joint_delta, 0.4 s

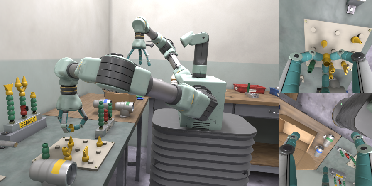R joints 150 47 -106 95 -109 151 79, 358 -283 335, 0 0 -100, 0 100 0, 142, tips 0 -82 147, 71 41 147, -71 41 147. L joints 117 42 -114 89 -102 103 -133, 536 273 83, 1 0 -100, -80 -60 0, 19, tips 0 21 132, 14 -8 132, -14 -8 132. Torso joints 246. Base. Camera 170 951 384, 14 -97 -19, -99 -15 3

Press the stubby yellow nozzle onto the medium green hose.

L557402549499539569623485t500492495i488506491m511507492 B500500500
